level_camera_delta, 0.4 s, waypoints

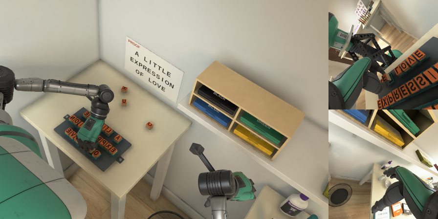R 277 787 354, 0 100 0, 88 0 47, 96, tips 15 -12 123, 21 106 124, 4 106 125, -13 107 122, -28 104 102. L -139 1010 612, 16 98 -13, 61 0 79, 10, tips 16 -29 124, 16 -63 125, 7 -45 63, -10 -42 56, -22 -42 51. Base. Camera 1060, 10 77 63, 99 -13 0

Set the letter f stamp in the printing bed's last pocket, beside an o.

R500500500 L500509500500500500490t501487496i502512496m500500500r500500500l501501501 B500500500
